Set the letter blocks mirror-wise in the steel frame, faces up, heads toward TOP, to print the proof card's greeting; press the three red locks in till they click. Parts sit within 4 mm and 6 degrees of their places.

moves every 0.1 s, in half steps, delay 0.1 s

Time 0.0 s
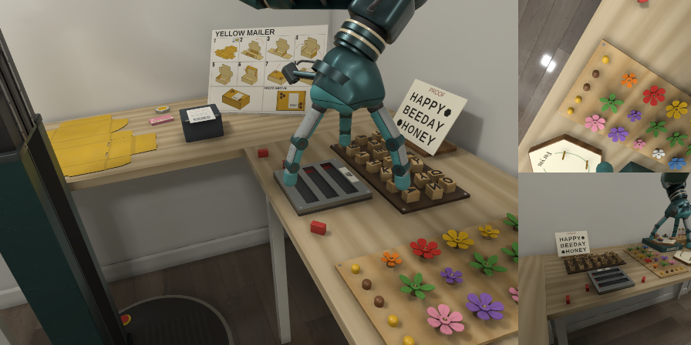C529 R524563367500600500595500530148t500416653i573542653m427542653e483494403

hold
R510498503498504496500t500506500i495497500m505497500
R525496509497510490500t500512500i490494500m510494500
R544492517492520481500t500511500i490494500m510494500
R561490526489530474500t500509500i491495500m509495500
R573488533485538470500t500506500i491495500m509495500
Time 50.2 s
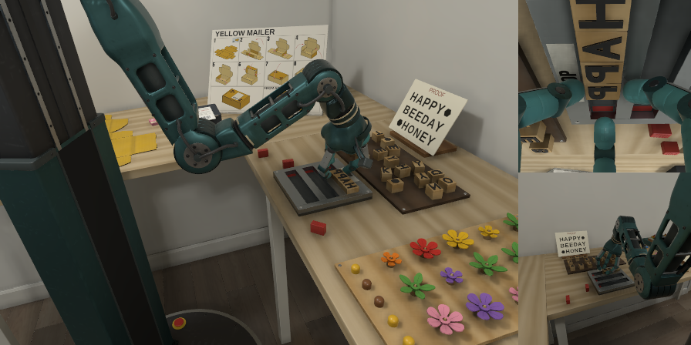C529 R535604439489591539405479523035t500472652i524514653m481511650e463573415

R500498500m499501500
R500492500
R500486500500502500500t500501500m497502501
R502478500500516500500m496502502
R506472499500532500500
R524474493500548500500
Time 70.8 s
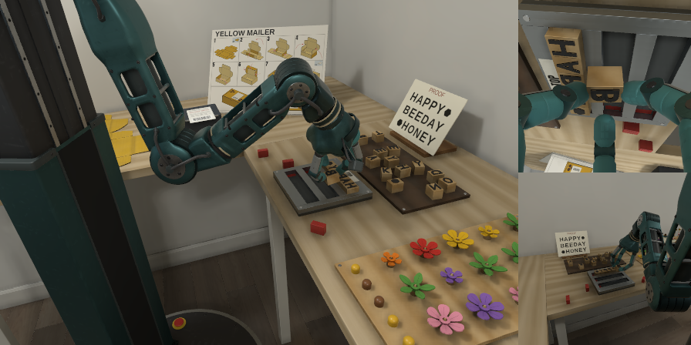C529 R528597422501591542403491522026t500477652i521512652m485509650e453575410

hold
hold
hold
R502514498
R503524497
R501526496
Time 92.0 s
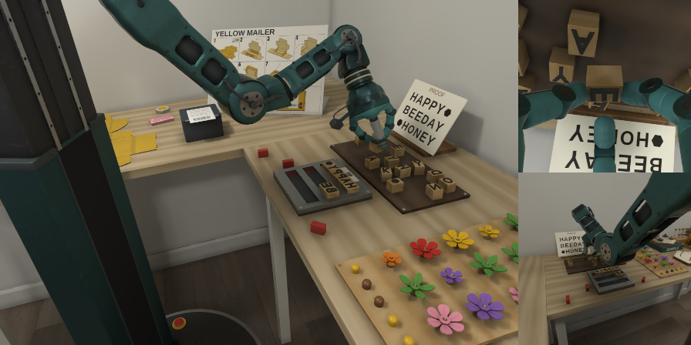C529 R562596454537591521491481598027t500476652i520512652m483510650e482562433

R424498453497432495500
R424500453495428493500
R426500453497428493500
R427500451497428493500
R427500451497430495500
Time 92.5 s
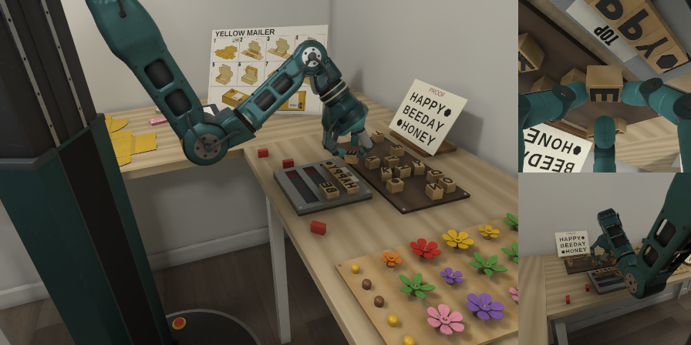C529 R542596442523590538435486574027t500476652i520512652m484510650e461573419

R426500453495434495500
R436502457497438495500
R449504464497444495500
R461506473497452495500
R473508482498460498500
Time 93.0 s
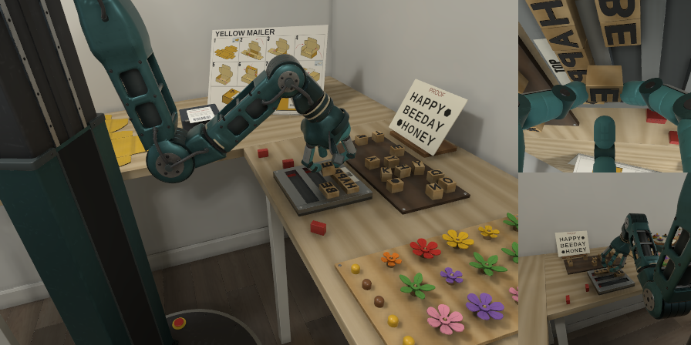C529 R527597432506590543406491532027t500476652i520512652m484510650e449576413

R486506491500476500500
R495502497
hold
hold
R500512498498500500500
R500524498
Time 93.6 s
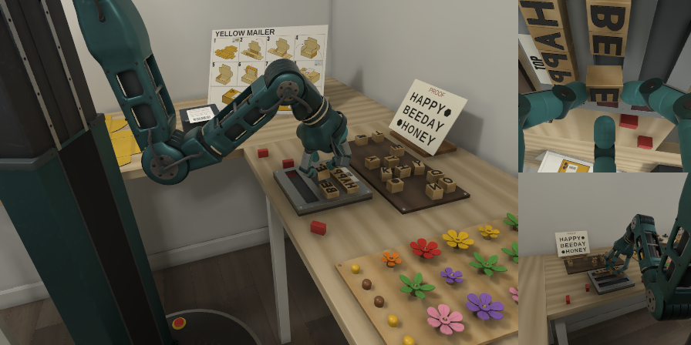C529 R525598431502590543403491522027t500476652i520512652m484510650e448576412

R500524498
R500516498
R498508498
R496504499
R498504500499500504500
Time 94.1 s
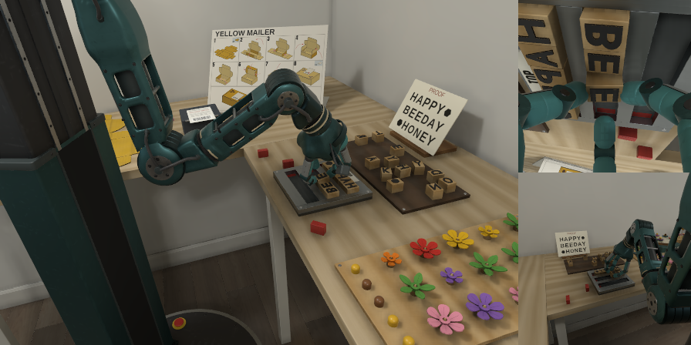C529 R524602430502591542403492522027t500476652i520512652m484510650e446576412

R502506498498500508500
R507510497496500518500
R509510498495500523500t500503499i496497498
R506506499496500518500t500501500i499499500
Rt500499500i501500500m499500500
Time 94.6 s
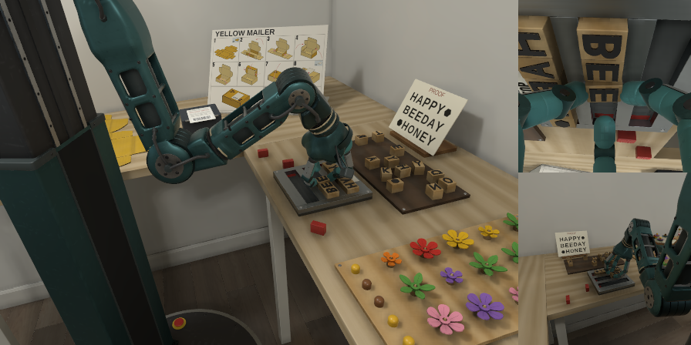C529 R525604430490591540404480522027t500476652i520512652m484510650e454575412

R498500500t500499500i501501500m499501500
R496500501t500498499i502501499m498501500
Rt500498500i502501500m498501500
Rm498501500
hold
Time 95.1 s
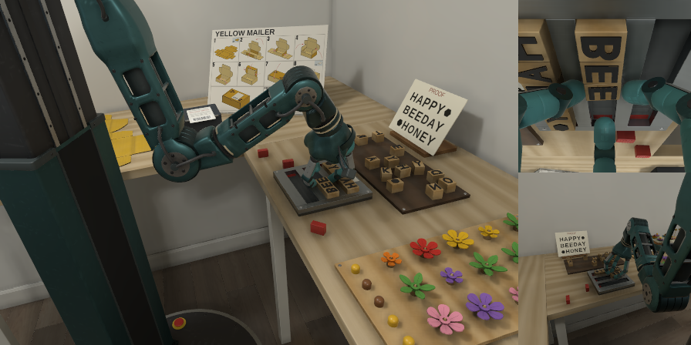C529 R525604430490591540405479522033t500473652i522513652m482511650e454575412

hold
hold
R500492500
R500484500
R502468500
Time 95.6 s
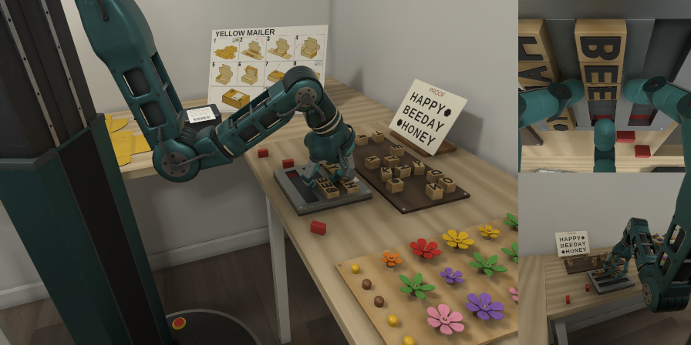C529 R525603430489591540405479522034t500473652i523513653m481511650e455575412

R506454499500502500500i501501500m497501501
R523444499498504500500m496502502
R546444498500504500500
R577460496500504500500m497502501
R600484493500506502500m498501501
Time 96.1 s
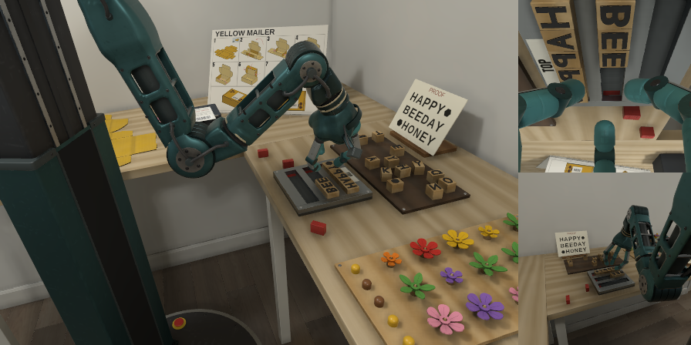C529 R531591430491591540405480525037t500473652i524514653m478513652e468571412

R612498492500506502500
R614500493500506500500
R614500493500506498500
R614500493498508498500
R615500491498508498500
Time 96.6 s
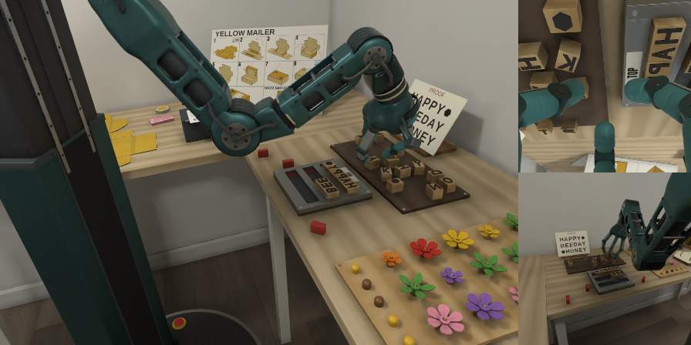C529 R560590428491591540407478529039t500473652i524514653m476514652e490559411

R610500492
R598502493500506498500
R581502495500506498500
R561500495498506498500
R544500495
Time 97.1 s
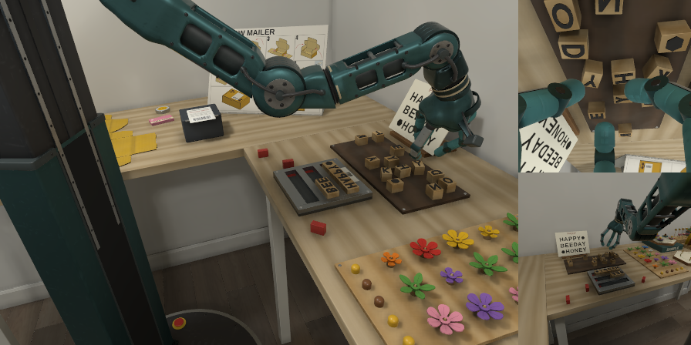C529 R584590427493591541408478533039t500473652i524514653m476514653e508541411

R523500497
R508500500500502498500
hold
hold
R500502500
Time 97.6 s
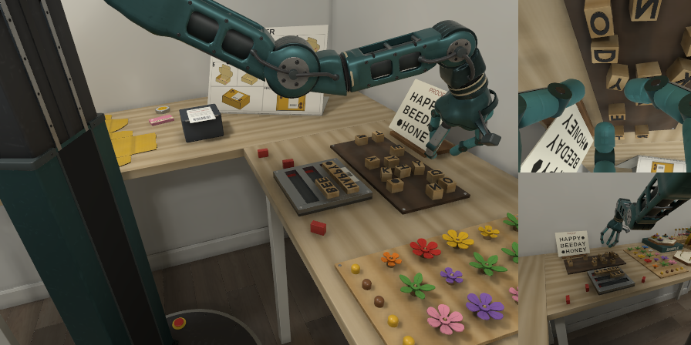C529 R589590426495591540409479535039t500473652i524514653m476514653e510538411

R500512500e498512500
R500526500e498528500
R500536500e498540500
R500534500e500538500
R500524500e500524500
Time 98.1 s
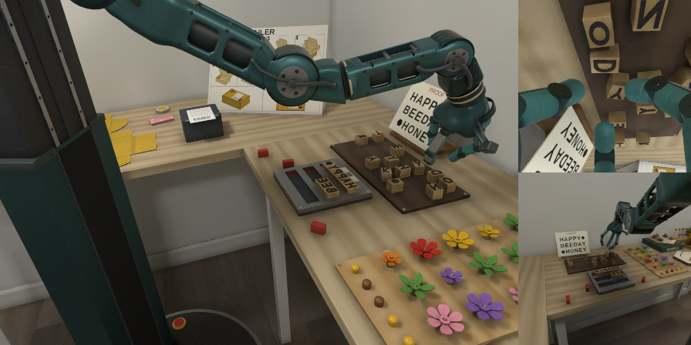C529 R589596426495591540409479535039t500473652i524514653m476514653e510544411

hold
hold
hold
hold
R499510506
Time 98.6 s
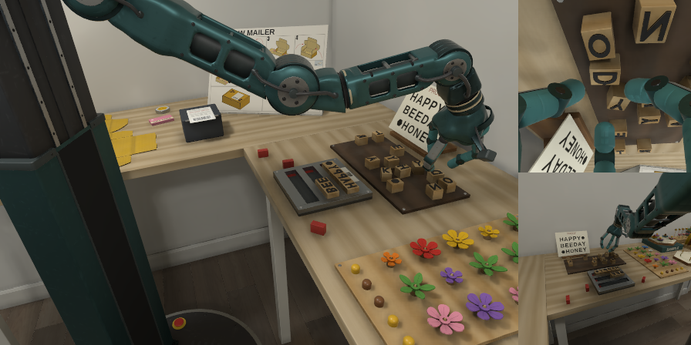C529 R589598426495591540409479535039t500473652i524514653m476514653e510545411

R497522512500500498500
R495526513
R498522510
R499516506
R502512502t500502500i497498500m502499500
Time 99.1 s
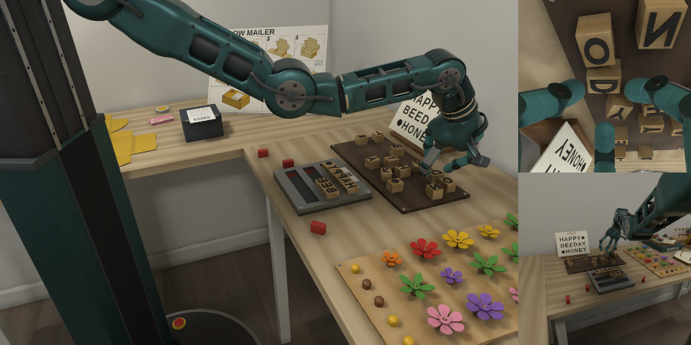C529 R588603429495591540409480535039t500473652i524514653m476514653e508547412

R500508500t500504500i496498500m504497500
Rt500502500i498499500m502499500
Rt500503499i495497498m505497498
R500500500t500504499i494497498m505497498
Rm505497498
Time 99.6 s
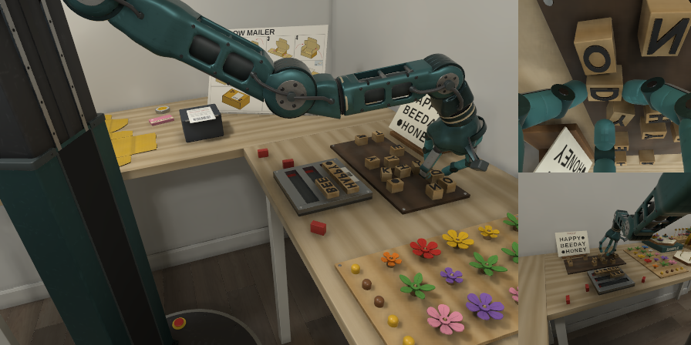C529 R588604429495591540409480535031t500475652i521512652m480512652e508547412

Rt500504499
hold
Ri495497498
R500498500
R500492500
R498482500
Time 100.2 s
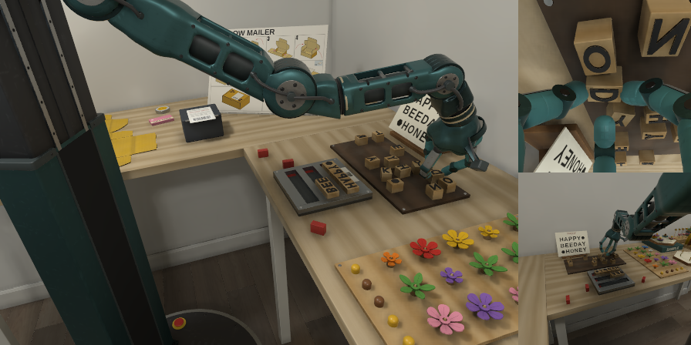C529 R588604429496591540409480535027t500476652i520512652m484509650e508547412

R494468501500498500500
R483460502500498498500
R456468507501496496500
R425484508501496496500
R403496511501494496500
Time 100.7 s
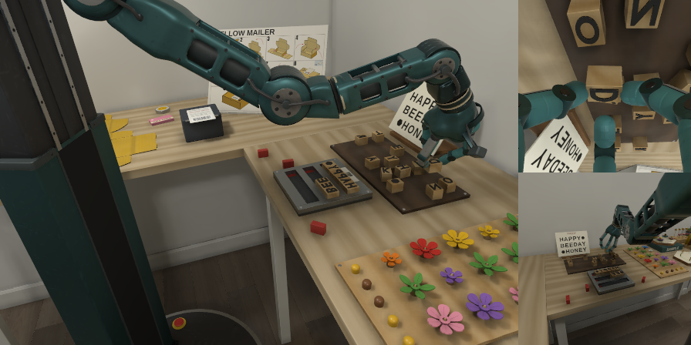C529 R582597430497591540407482533027t500476652i520512652m484509650e501556412

R393500511501494496500
R391502513501494496500
R391502513503494497500
R393502513503492497500
R393502511501492496500
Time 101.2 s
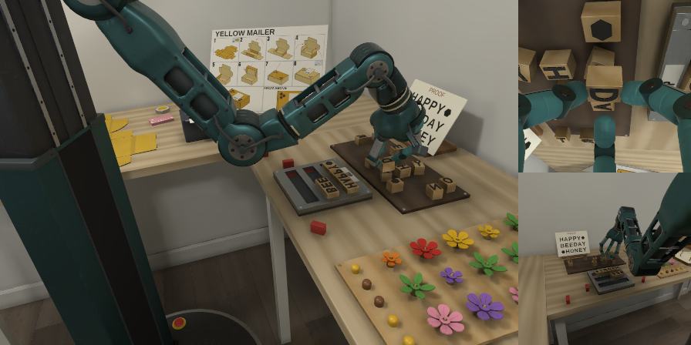C529 R555596433500591541405487529027t500476652i520512652m484509650e479574413

R393502513501494496500
R397502512503494497500
R410502511503494497500
R425504508501494496500
R443508508500494498500
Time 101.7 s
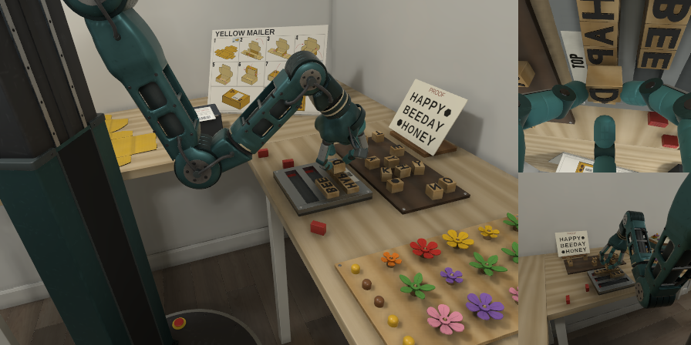C529 R530596435502591542403491524027t500476652i520512652m484509650e457582413

R460508505500496498500
R479506502
hold
hold
hold
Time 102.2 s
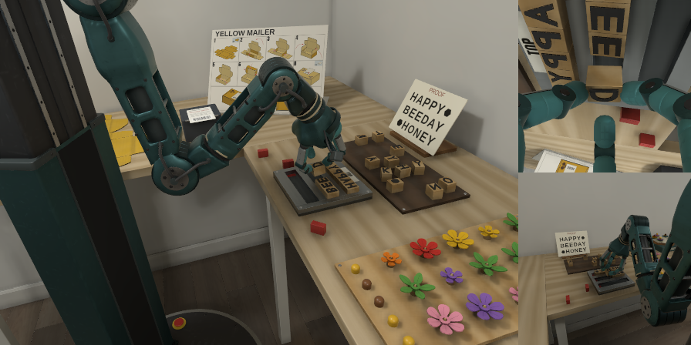C529 R523598436503591542403493522027t500476652i520512652m484509650e451583413

R502512498502498500500
R501522494502498498500
R501524494
R500516498t500505498i496497498
R498508500
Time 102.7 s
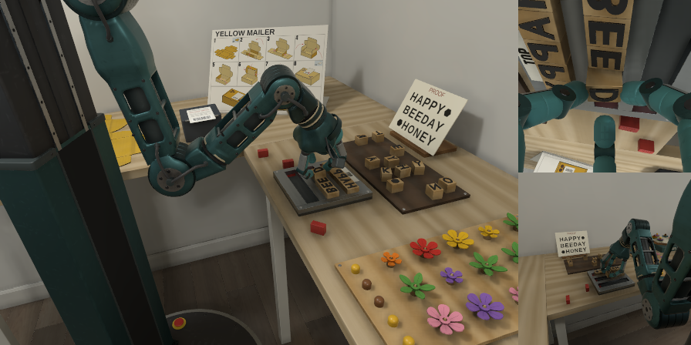C529 R523601435503590543402493521027t500476652i520512652m484509650e449583413

R496504499
R498504498497500503500
R500506498496500507500
R506508499496500518500
R509510498495500523500t500503499i497497499
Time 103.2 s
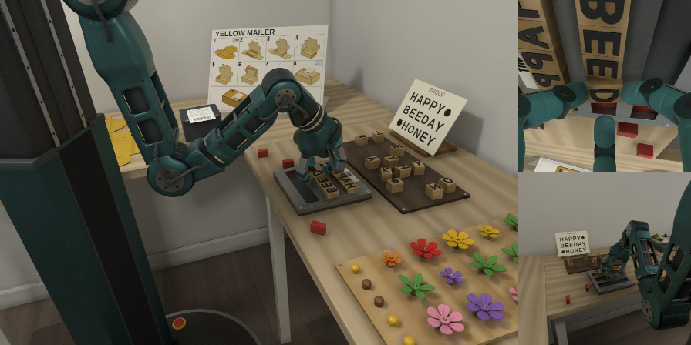C529 R523603435500591542403490521027t500476652i520512652m484509650e452583413

R506506499496500518500t500501500i499499500
Rt500499500i501500500m499500500
R498500500t500499500i501501500m499501500
Rt500498500i502501500m498501500
R498500502t500498500m497502500
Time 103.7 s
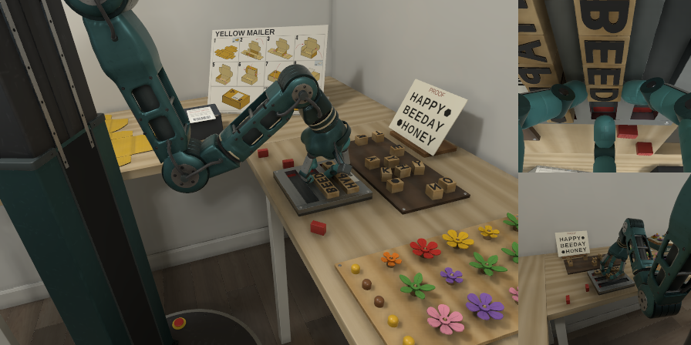C529 R524604435490591540404481521030t500475652i521512652m483510650e456582413

Rm498501500
Rt500499499
hold
hold
R500494500
